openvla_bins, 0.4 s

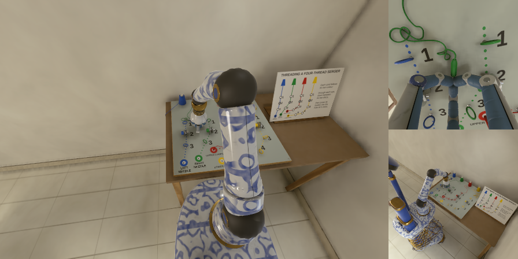R 25 -9 842, 1 56 83, 82 47 -32, 0, tips 0 -8 133, 7 4 133, -6 4 133. Base. Head -6 51. Camera 1455, 0 -62 -78

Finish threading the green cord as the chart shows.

130 120 129 131 101 89 0 128 128 128 128 128 128 128 128 128 128 128 128 128 128
